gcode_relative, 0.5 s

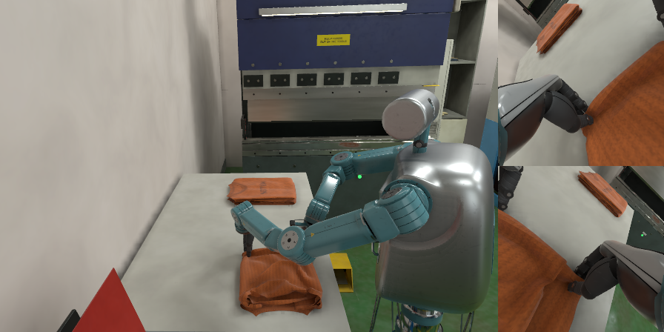R 436 -8 19, 1 19 -98, 58 -80 -15, 7, tips 16 25 124, 21 46 124, 2 47 125. L 610 97 19, -7 12 -99, -53 84 13, 3, tips 15 -27 124, 21 -45 124, 4 -44 124. Base. Camera -40 1113 811, 50 -80 -34, -85 -52 -3

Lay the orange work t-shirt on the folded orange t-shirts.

T1 G91 G1 X-1.2 Y2.0 Z18.7 A0.0 B0.0 C0.0 S0.0
T2 G91 G1 X-1.3 Y1.0 Z19.0 A0.0 B0.0 C0.0 S0.0
